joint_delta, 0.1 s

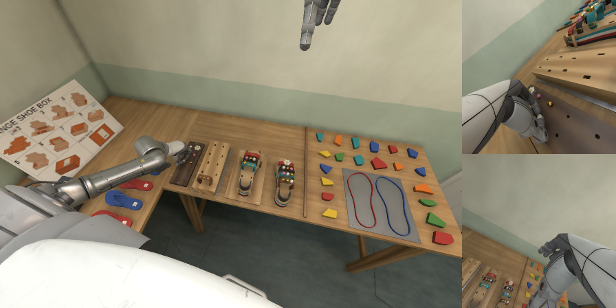R joints 111 35 -60 90 -102 102 -104, 545 70 622, 0 0 -100, 100 0 0, 104, tips 9 -10 133, 25 112 135, 7 113 135, -11 113 131. L joints 0 53 -27 95 38 -32 14, 537 463 6, 6 -1 -100, -97 23 -6, 2, tips 18 -37 122, 19 -63 124, 7 -47 80, -11 -43 71. Torso joints 882. Base. Head 24 52. Camera 124 33 762, 56 25 -79, 41 -91 0

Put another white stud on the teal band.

R500500500499500500500500 L499500499497502503498498t500494498i500507497m500500497r500500497 B500500500
